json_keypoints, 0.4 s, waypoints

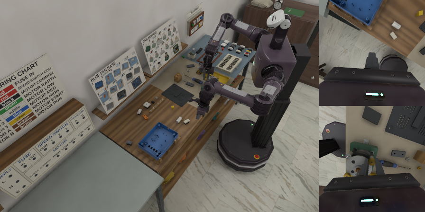R 454 -108 143, 0 1 -100, 97 -23 0, 19. L 512 376 237, 20 6 -98, -7 -99 -8, 0. Base. Camera 562 1321 1440, 14 -64 -76, -99 -14 -6
{"right": {"points": [453.4, -108.3, 262.8, 434.9, -103.2, 142.8, 472.6, -112.1, 142.9]}, "left": {"points": [488.1, 367.8, 354.2, 511.0, 365.6, 236.0, 512.5, 385.4, 237.6]}, "base": [0.0, 0.0, 0.000]}

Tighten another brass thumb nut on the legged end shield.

{"right": {"points": [453.5, -110.4, 261.2, 449.8, -101.5, 141.2, 458.3, -119.6, 141.2]}, "left": {"points": [488.1, 367.6, 354.4, 510.9, 365.4, 236.2, 512.4, 385.3, 237.8]}, "base": [0.0, -0.1, 0.000]}
